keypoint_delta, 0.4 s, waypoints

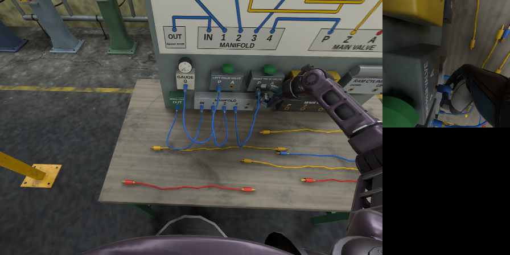R 248 461 478, -78 22 59, 17 98 -14, 3, tips 11 27 91, 15 48 92, 5 38 53, -9 36 47, -19 35 43. Base. Head 2 56. Camera 1447, 0 83 56, 100 0 0

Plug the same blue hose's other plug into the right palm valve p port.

R501495514504511501502502501t506524483i506476481m500500500r500500500l500500500 B500500500
